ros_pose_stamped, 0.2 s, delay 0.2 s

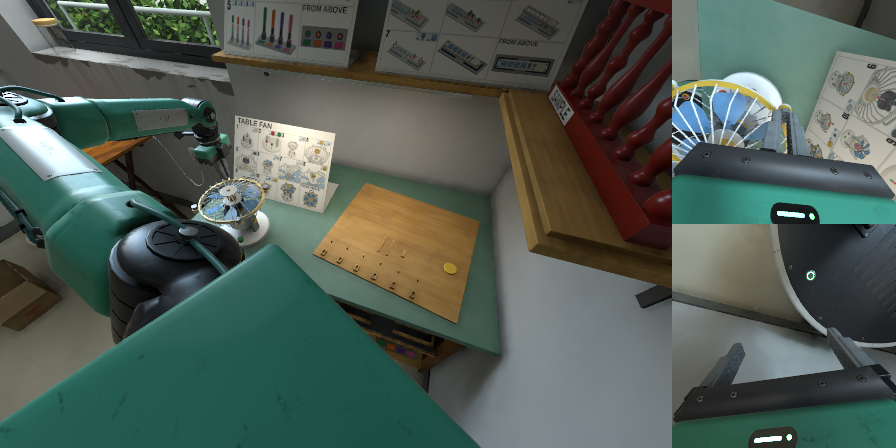R -81 -305 435, 0 1 -100, 64 77 1, 110. L 299 810 964, 0 0 -100, 87 49 0, 9. Base. Head 46 49. Camera 104 57 1470, 46 47 -75, 72 -70 0
right_pose: {position: {x: -0.0815, y: -0.3051, z: 0.4349}, orientation: {x: -0.338, y: -0.941, z: -0.006, w: 0.001}}
right_gripper: {position: 0.1100}
left_pose: {position: {x: 0.2988, y: 0.8098, z: 0.9645}, orientation: {x: 0.506, y: 0.863, z: 0.000, w: 0.002}}
left_gripper: {position: 0.0088}
base: {forward: 0.0000, left: 0.0000, turn_left: 0.000}
head: {pan: 0.800, tilt: 0.848}

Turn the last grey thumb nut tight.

right_pose: {position: {x: -0.0813, y: -0.3049, z: 0.4352}, orientation: {x: -0.338, y: -0.941, z: -0.006, w: 0.002}}
left_pose: {position: {x: 0.2987, y: 0.8102, z: 0.9614}, orientation: {x: 0.836, y: 0.548, z: -0.002, w: 0.000}}
left_gripper: {position: 0.0094}
base: {forward: 0.0001, left: -0.0001, turn_left: 0.000}
head: {pan: 0.799, tilt: 0.849}
